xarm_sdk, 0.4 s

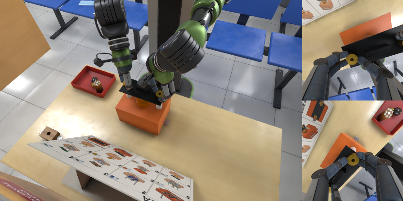R 502 -30 189, 0 -1 -100, -83 -56 1, 21, tips 0 -20 144, 12 18 146, -12 18 146. L 518 95 190, 0 0 -100, -56 -83 0, 21, tips 0 20 145, 12 -19 147, -12 -18 146. Base. Camera 888 181 693, -54 -17 -82, -28 96 -2
right.set_servo_cartesian([501.7, -29.7, 188.9, 179.7, -0.3, -55.8])
right.set_gripper_position(140)
right.move_thumb(0.0, -20.0, 144.3)
right.move_index(11.5, 17.6, 146.0)
right.move_middle(-11.5, 18.2, 146.3)
left.set_servo_cartesian([517.7, 95.0, 190.2, -180.0, 0.2, -33.7])
left.set_gripper_position(143)
left.move_thumb(0.0, 20.0, 144.9)
left.move_index(11.5, -18.8, 146.7)
left.move_middle(-11.5, -17.8, 146.2)
base.move(0.0, 0.0, 0.0)

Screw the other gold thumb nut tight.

right.set_servo_cartesian([500.5, -29.6, 189.5, 179.9, 0.2, -4.5])
right.set_gripper_position(186)
right.move_thumb(0.0, -23.6, 144.4)
right.move_index(11.5, 20.5, 146.0)
right.move_middle(-11.5, 22.4, 146.3)
left.set_servo_cartesian([519.2, 94.3, 190.4, -179.7, 0.2, 17.7])
left.set_gripper_position(203)
left.move_thumb(0.0, 24.0, 144.9)
left.move_index(11.5, -23.3, 146.7)
left.move_middle(-11.5, -21.4, 146.2)
base.move(0.0, -0.1, 0.0)
